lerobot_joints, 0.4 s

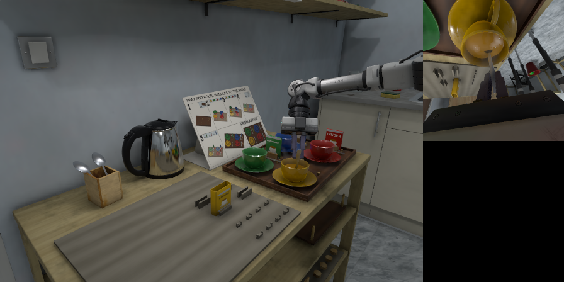R joints 59 97 -106 84 -50 93 59, 693 -105 122, -44 37 -82, -64 -77 0, 10. Torso joints 676. Base. Camera 114 521 461, 83 -45 -34, -48 -88 -1
{"j1.pos": 58.8, "j2.pos": 97.1, "j3.pos": -105.8, "j4.pos": 83.5, "j5.pos": -50.3, "j6.pos": 92.7, "j7.pos": 59.3, "grip.pos": 9, "t1.pos": 675.8, "forward.pos": 0.0, "left.pos": 0.0, "turn_left.pos": 0.0}

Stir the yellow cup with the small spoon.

{"j1.pos": 55.0, "j2.pos": 96.1, "j3.pos": -106.0, "j4.pos": 75.2, "j5.pos": -50.4, "j6.pos": 95.8, "j7.pos": 56.0, "grip.pos": 0, "t1.pos": 675.8, "forward.pos": 0.1, "left.pos": -0.1, "turn_left.pos": 0.0}
